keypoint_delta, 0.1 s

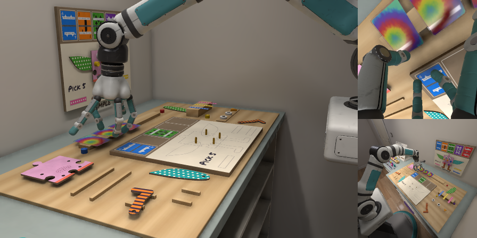R -187 267 875, -8 100 3, 91 9 -42, 51, tips 0 -33 147, 113 -37 129, 20 27 147, -19 27 147, -111 -36 131. Base. Camera 336, 0 27 96, 100 0 0

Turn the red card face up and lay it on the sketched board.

R500500509502501511499500487t500496500i500500500m502502499r498502500l498499498 B500500500
